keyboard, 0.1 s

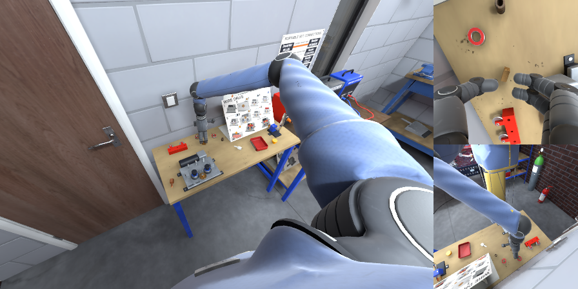R -96 754 781, 0 100 0, 15 0 -99, 26, tips 0 -25 158, 15 23 160, -15 23 160. Base. Camera 812, 0 72 69, 100 0 0

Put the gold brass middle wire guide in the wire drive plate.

> f1 e4
